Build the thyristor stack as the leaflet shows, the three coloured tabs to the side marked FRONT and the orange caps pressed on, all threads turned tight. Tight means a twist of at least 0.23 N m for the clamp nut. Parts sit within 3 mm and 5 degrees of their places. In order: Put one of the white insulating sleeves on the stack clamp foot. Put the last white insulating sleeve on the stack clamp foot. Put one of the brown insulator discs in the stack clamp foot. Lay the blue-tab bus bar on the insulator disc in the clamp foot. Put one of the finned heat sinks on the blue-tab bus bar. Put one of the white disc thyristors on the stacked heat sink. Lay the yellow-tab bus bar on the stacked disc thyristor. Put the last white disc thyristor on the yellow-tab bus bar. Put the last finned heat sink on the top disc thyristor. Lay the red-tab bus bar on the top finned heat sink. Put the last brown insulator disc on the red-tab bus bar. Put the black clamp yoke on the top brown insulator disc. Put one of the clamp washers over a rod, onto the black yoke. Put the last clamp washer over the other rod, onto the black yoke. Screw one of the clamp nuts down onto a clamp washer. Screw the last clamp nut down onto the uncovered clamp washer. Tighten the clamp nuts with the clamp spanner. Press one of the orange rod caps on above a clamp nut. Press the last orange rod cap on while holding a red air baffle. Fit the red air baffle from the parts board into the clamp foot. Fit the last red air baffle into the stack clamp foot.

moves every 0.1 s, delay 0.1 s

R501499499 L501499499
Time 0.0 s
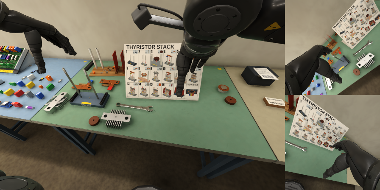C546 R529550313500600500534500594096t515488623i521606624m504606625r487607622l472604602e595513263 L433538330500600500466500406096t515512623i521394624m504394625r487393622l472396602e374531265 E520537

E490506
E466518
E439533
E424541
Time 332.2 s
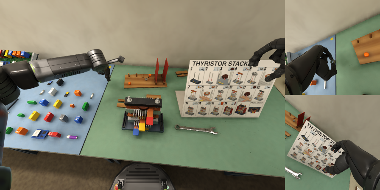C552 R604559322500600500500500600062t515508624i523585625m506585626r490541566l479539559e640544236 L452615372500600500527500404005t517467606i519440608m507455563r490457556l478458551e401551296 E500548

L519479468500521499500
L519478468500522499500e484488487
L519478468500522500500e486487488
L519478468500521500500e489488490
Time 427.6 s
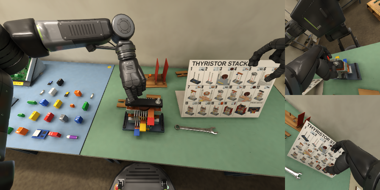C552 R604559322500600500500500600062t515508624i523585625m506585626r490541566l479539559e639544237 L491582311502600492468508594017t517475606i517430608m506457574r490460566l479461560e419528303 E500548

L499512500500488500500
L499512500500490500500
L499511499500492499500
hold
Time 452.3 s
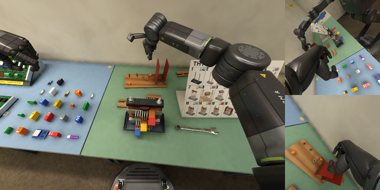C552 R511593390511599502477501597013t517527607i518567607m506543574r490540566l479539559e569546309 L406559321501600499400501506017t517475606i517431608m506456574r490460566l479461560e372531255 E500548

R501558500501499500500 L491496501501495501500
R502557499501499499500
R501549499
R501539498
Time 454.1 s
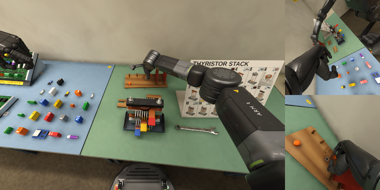C552 R511627390512599503474500597013t517527607i518567607m506543574r490540566l479539559e565564308 L402559322500600500400500500017t517475606i517431608m506456574r490460566l479461560e371532253 E500548

L503498499
hold
hold
hold
R502507498
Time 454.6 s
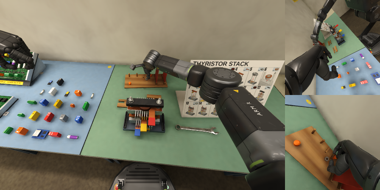C552 R511627390512599503474500597013t517527607i518567607m506543574r490540566l479539559e565564308 L403559322500600500400500500017t517475606i517431608m506456574r490460566l479461560e371532253 E500548

R503516498
R503522498
R502520499501500501500
R501516499
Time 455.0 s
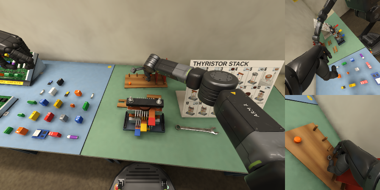C552 R511633390512599503474500597013t517527607i518567607m506543574r490540566l479539559e564566308 L403559322500600500400500500017t517475606i517431608m506456574r490460566l479461560e371532253 E500548

R501512499
R501505499
hold
hold
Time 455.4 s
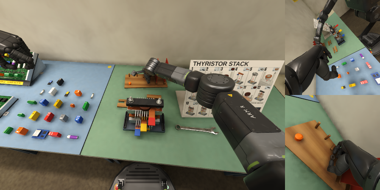C552 R511637390511599504474499597012t517527606i518567607m506543574r490540566l479539559e563569307 L403559322500600500400500500017t517475606i517431608m506456574r490460566l479461560e371532253 E500548

Rt500499500i499500501
Rt501503500i500498501
Rt500505500i500496501
hold
Rt500503500i500496501
Ri500495501
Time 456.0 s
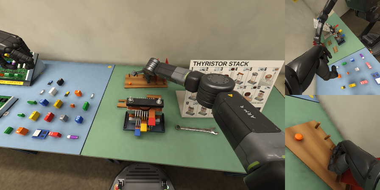C552 R511637390511599504474499597007t517532606i518564607m506543574r490540566l479539559e563569307 L403559322500600500400500500017t517475606i517431608m506456574r490460566l479461560e371532253 E500548

Rt500501500
R501500498t500498500i500499500
Rt500501498i500498498m500500499r500500499
Rt501505497i501496497m500500497r500500497l500500497
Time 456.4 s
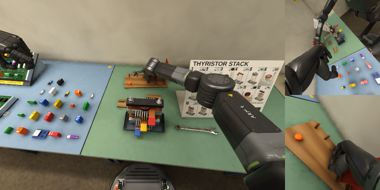C552 R511637390511599504474499597006t517531606i518561607m507543574r490540566l479539559e563569307 L403559322500600500400500500017t517475606i517431608m506456574r490460566l479461560e371532253 E500548

Rt501507496i501494497
Rt501506498m500500497r500500497
Rt500507498i501493498m500500497r500500497l500500498
R501498499m500500497l500500498
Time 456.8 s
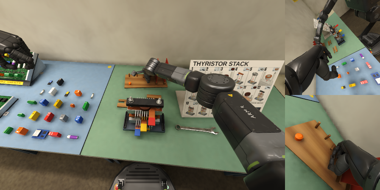C552 R511637390512599504474499597004t518532606i518561607m507543570r490540562l479540556e563569307 L403559322500600500400500500017t517475606i517431608m506456574r490460566l479461560e371532253 E500548

R501492499m500500497r500500497l501501498
R501485499t501507497i502492497m500500497r500500497l501501498
R501477500
R501473499i501492496m500500497r499501497l500500498 L501498498
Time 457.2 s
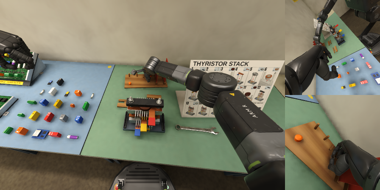C552 R511634390512599504475500597004t517532606i519560608m507543567r491540560l479540554e564568307 L403559322500600500400500500017t517475606i517431608m506456574r490460566l479461560e371532253 E500548

R501476499
R501482499
Rm500501498r500501499l500501499
hold
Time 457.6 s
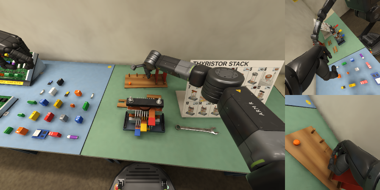C552 R512626390512599504474499597004t518532606i518560608m507543564r490541557l479541552e566563308 L403558322500600500400500500017t517475606i517431608m506456574r490460566l479461560e371532253 E500548

hold
Rt500508496m500501500r500501499
R500498499
hold
hold
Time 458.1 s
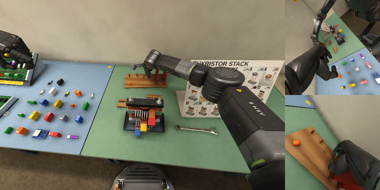C552 R511626390512599504474500597005t518532606i518560608m507545563r490542556l478542551e566563308 L403558322500600500400500500017t517475606i517431608m506456574r490460566l479461560e371532253 E500548

hold
R501488499500501500500
R501475498
R502459494500502500500
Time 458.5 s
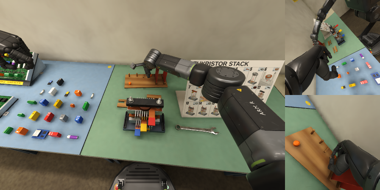C552 R511622390512599504475499597005t518532606i518560608m507545563r490542556l478542551e567561308 L403558322500600500400500500017t517475606i517431608m506456574r490460566l479461560e371532253 E500548

R502451488500502500500
R504448477500503500500
R505451466500504500500
R506461455500505500500
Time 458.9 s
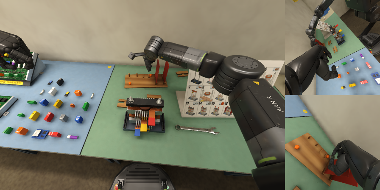C552 R512604383512599504479499598005t518532606i518560608m507545563r490542556l478542551e575551308 L403558322500600500400500500017t517475606i517431608m506456574r490460566l479461560e371532253 E500548

R506469448500506501500
R507477443499506501500
R507479441499506500500e524491492
R507480441499505500500
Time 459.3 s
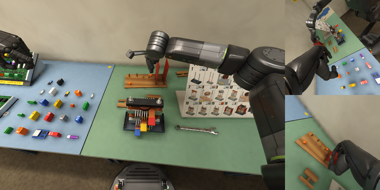C552 R514595365511599503485498599005t518532606i518560608m507545563r490542556l478542551e584546306 L403558322500600500400500500017t517475606i517431608m506456574r490460566l479461560e371532253 E500548

R507480442499505500500
R507480441499506500500
R507480441499506500500
R507480440499506500500
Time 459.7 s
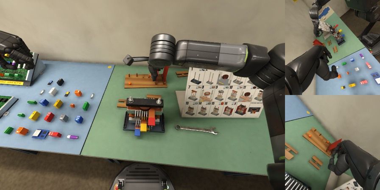C552 R516586341511599503494498600005t518532606i518560608m507545563r490542556l478542551e592541303 L403559322500600500400500500017t517475606i517431608m506456574r490460566l479461560e371532253 E500548

R507480441499505500500
R506480442499505500500e500472496
R506482445499505500500e497456492 Le500500500
R506488453500505500500e496453491
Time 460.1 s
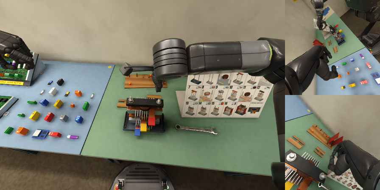C552 R518580322510599502499498600005t518532606i518560608m507545563r490542556l478542551e593536302 L403559322500600500400500500017t517475606i517431608m506456574r490460566l479461560e371532253 E500548

R505496463499504500500e493467493
R503504477e494483497
R502508488
R501506496
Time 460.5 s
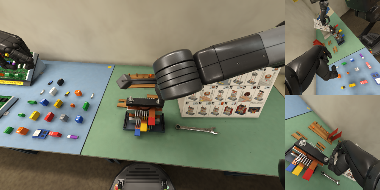C552 R520579310511599501504498600005t518532606i518560608m507545563r490542556l478542551e591523299 L403559322500600500400500500017t517475606i517431608m506456574r490460566l479461560e371532254 E500548

hold
hold
hold
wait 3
R501504500500502500500
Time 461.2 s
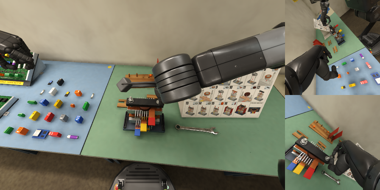C552 R520580309511599501503499600005t518532606i518560608m507545563r490542556l478542551e591523299 L403559322500600500400500500017t517475606i517431608m506456574r490460566l479461560e371532254 E500548

R502508500500504500500e496496501
R502510499e496493500
R501507499e496492499
Re498496500
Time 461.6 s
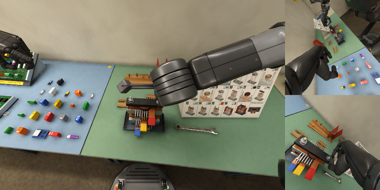C552 R520583309511599500507499600005t518532606i518560608m507545563r490542556l478542551e590521299 L403558322500600500400500500017t517475606i517431608m506456574r490460566l479461560e371532253 E500548

hold
hold
hold
hold
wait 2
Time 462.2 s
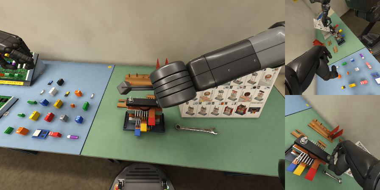C552 R520584309511599500507499600005t518532606i518560608m507545563r490542556l478542551e589521299 L403559322500600500400500500017t517475606i517431608m506456574r490460566l479461560e371532254 E500548

R501503499502500505500
R502506499503500509500
R502508499502500509500t501507497i502492495r500501499
R502506500502502506500
R501504500501508503500
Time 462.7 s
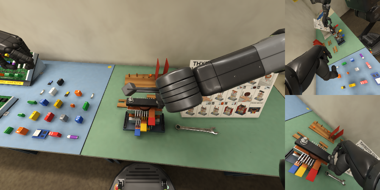C552 R520586309502600503507497600005t517532606i518560608m507545563r490543556l478542551e594525299 L403559322500600500400500500017t517475606i517431608m506456574r490460566l479461560e371532254 E500548

R500501499501514501500
R500501499499518500500e477490506
R500501499499520500500e476482504
R501500499498520501500e477476499
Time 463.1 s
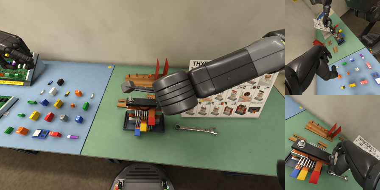C552 R519587309500600503522497598005t517532606i519560607m507545563r490543556l478542551e589524300 L402559322500600500400500500017t517475606i517431608m506456574r490460566l479461560e371532254 E500548

R501500499498520501500e477477498
R501501499498520501500e477478497
R500501499499523500500e475480499
R500501498499535500500e465475497
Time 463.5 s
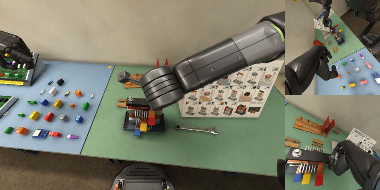C552 R520587309500600501549499587005t517532606i519560607m507545563r490543556l478542551e579513300 L403558322500600500400500500017t517475606i517431608m506456574r490460566l479461560e371532254 E500548

R500501498499549501500e460482499
R500500498499558501500
R499500498500560500500
R499500499499561500500
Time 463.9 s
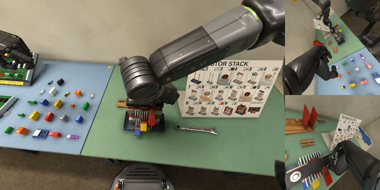C552 R520587309499600501591501542005t517532606i519560607m507545563r490543556l478542551e567509300 L403558322500600500400500500017t517475606i517431608m506456574r490460566l479461560e371532254 E500548

R499500499500561500500e486509506
R499500499500561501500
R499500499500561500500e501506503
R499500500499561501500
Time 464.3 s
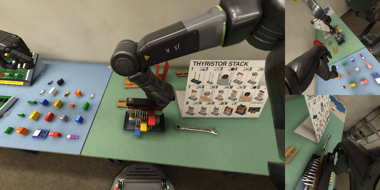C552 R519587308500600501596500474005t517532606i519560607m507545563r490543556l478542551e564512302 L403558322500600500400500500017t517475606i517431608m506456574r490460566l479461560e371532254 E500548

R499500500499560501500
R500501500500560501500
R500500500500561501500
R500500501500561501500
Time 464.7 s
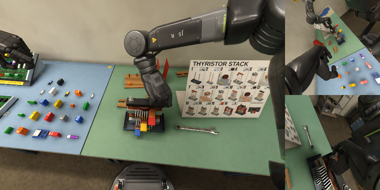C552 R519587309500600501549501413005t518532606i519560607m507545563r490543556l478542551e570514302 L403559322500600500400500500017t517475606i517431608m506456574r490460566l479461560e371532254 E500548

R500500501500562501500
R501500501500560501500
R501500501500560501500
R501500501500560501500
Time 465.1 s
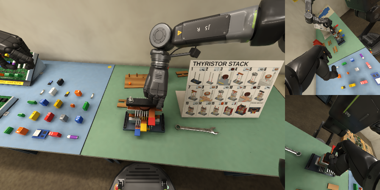C552 R518587309500600501463501407005t518532606i519560607m507545563r490543556l478542551e589514297 L403559322500600500400500500017t517475606i517431608m506456574r490460566l479461560e371532253 E500548

R501500500500561501500e537482470
R502500500500560501500e533481468
R502500500500561501500e528480467
R502500500500561501500
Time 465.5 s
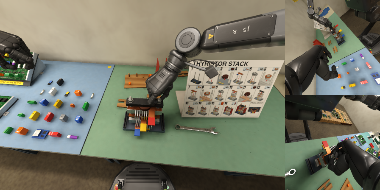C552 R518587310500600500408500461005t518532606i519560607m507545563r490543556l478542551e602507285 L403558322500600500400500500017t517475606i517431608m506456574r490460566l479461560e371532254 E500548

R502500499500557501500t501505498i501494498
R501500499500538500500t500502499i500498499
R501500499500518500500t500499500i500501500
Rt500498500
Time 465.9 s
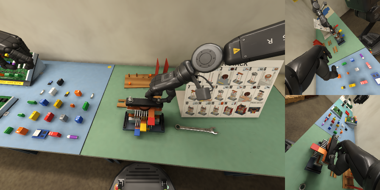C552 R519587310500600500403499523005t518532606i519560607m507545563r490543556l478542551e598493276 L402558322500600500400500500017t517475606i517431608m506456574r490460566l479461560e371532254 E500548

Rt500498500i500502500
Rt500497500i500503500
hold
hold
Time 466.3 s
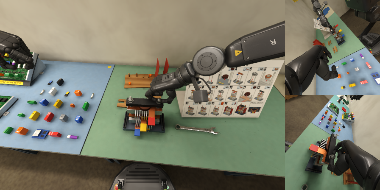C552 R519587310499600500403499525008t518530606i519562607m507545563r490543556l478542551e597493275 L402558322500600500400500500017t517475606i517431608m506456574r490460566l479461560e371532253 E500548

Ri499501500m500499504r500499502l500499503
Ri499501501m500500506r500498506
Ri499501501m500500506r500498505l501497504
Rm500500506l500499504
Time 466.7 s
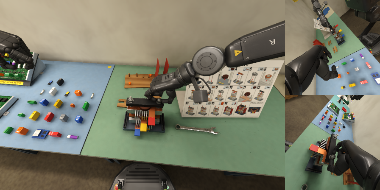C552 R519587310500600500403500524011t518528606i518564607m507544566r490542558l478541553e597493275 L403558322500600500400500500017t517475606i517431608m506456574r490460566l479461560e371532254 E500548

Rm500499505r500498503
Ri500501500m500499504r500498503l500500503
Rr500499503
hold
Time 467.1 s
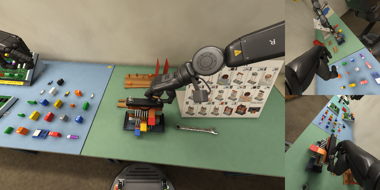C552 R519587310500600500403500524011t518528606i518565608m507544573r490539563l478539557e597493275 L403558322500600500400500500017t517475606i517431608m506456574r490460566l479461560e371532254 E500548

Rr500501501l501500501
Rr500501501
R501500499500496500500r500501501l500500501e506508504
R501501499500489500500r500500501e512518509
R501501500500475499500
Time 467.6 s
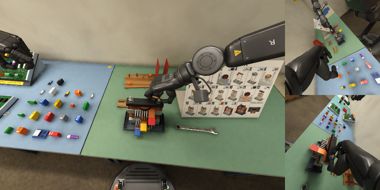C552 R519588310500600500402500519011t518528606i518566608m507544574r491540565l479539559e599496277 L403558322500600500400500500017t517475606i517431608m506456574r490460566l479461560e371532254 E500548

R501500500500458499500
R500500500500446500500
R500500500499441501500
R500499499499439500500
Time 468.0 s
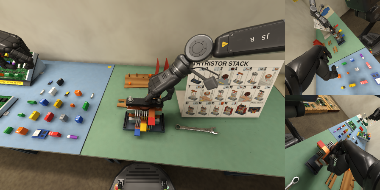C552 R518588310500600500409501458011t518528606i518566608m507544574r491540566l478539560e602513288 L402558322500600500400500500017t517475606i517431608m506456574r490460566l479461560e371532253 E500548

R500499497500439500500
R500499496500439500500
R501499496500439500500e455508524
R502499497500439500500e453504520
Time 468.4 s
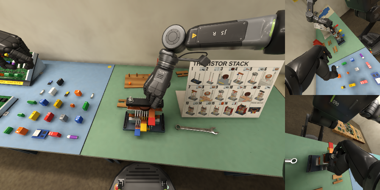C552 R518588309500600500467500406011t518528606i518566608m507544574r491540566l478539560e589520299 L403558322500600500400500500017t517475606i517431608m506456574r490460566l479461560e371532253 E500548

R502499498500439499500
R502500498500440499500
R502500497500439499500
R502499497500440499500
